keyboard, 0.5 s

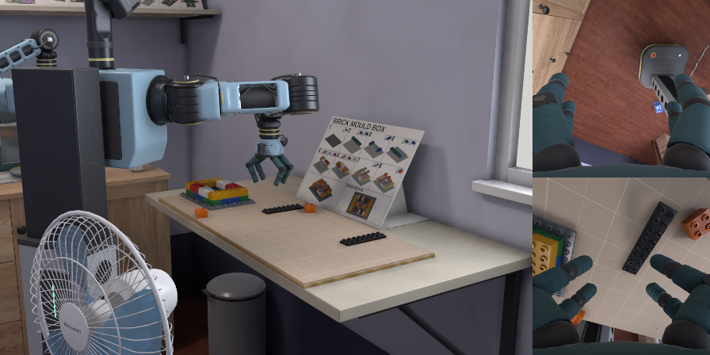R 7 414 1802, 0 100 0, 82 0 -57, 57, tips 19 -36 120, 19 37 121, -19 37 121, -19 -37 121. L -681 212 1931, 0 100 0, 90 0 -44, 112, tips 19 66 131, 19 -66 131, -19 -66 131, -19 66 131. Base. Camera 510, 0 22 98, 100 1 0

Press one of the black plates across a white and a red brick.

R> d26 f41 s10 e20 x4 thumb 0 -1 -2 index 0 3 -4 middle 0 3 -4 ring 0 -3 -4
